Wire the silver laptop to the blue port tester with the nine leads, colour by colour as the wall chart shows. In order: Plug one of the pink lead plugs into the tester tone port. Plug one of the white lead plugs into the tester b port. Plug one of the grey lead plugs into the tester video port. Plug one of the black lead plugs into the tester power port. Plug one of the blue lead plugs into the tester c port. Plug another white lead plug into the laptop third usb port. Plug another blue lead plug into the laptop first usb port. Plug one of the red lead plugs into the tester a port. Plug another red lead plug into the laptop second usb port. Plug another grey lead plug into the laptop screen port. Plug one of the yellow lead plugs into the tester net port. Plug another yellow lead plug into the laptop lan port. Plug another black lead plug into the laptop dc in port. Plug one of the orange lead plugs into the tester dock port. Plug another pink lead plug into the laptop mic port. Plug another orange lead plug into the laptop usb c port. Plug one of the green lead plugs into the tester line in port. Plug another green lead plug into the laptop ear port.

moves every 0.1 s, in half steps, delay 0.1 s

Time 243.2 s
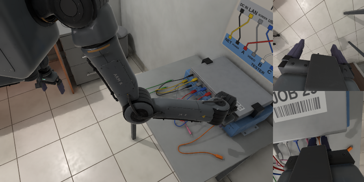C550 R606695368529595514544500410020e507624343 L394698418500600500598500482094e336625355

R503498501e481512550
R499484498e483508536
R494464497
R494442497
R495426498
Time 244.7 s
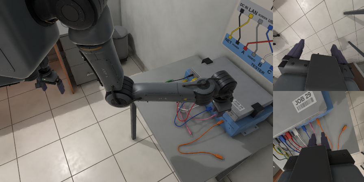C550 R594672366525596506515503401020e491629360 L394698418500600500598500482094e336625355

R457500500500534509500
R459500499500534509500
R458502497500534509500
R456502498502534508500
R456502498502534508500
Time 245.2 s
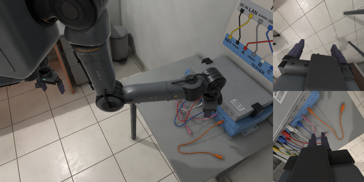C550 R582672366519598500482503402020e483630356 L394698418500600500598500482094e336625355

R457500500500534509500
R459500499500532509500
R461500498502532508500
R464502500501528506500
R471500501500522504500
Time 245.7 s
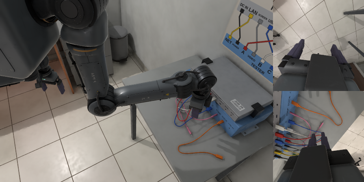C550 R570672365510599496451502413020e476631353 L394698418500600500598500482094e336625355

R479500499500514504500
R488500499500508504500
R496500500501506502500
R500500500500502500500
hold
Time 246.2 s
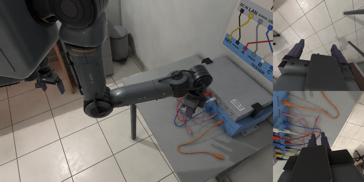C550 R565672365507600495439500420020e473630351 L394698418500600500598500482094e336625355

hold
hold
R502504499500506500497
R503506496500514500497
R506510495500522500500
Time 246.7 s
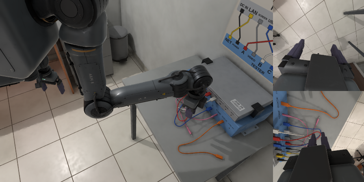C550 R565673365506600495437500423020e474630351 L394698418500600500598500482094e336625355

R511512494499530498500
R512514494499534498500
R512514492499534498500
R510516493500534500500
R510516493500534500500
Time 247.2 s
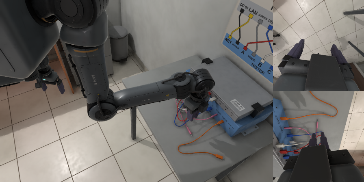C550 R568677363505600492417500445017e477630348 L394698418500600500598500482094e336625355

R509514495499532498500
R505514497497528499500
R505514497500520500500
R505518497500514500500
R504540498
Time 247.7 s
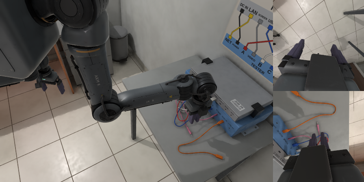C550 R570681362503600491405500468017e480630347 L394698418500600500598500482094e336625355

R503560496
R502570499
R500570500
R500560500
R498548501
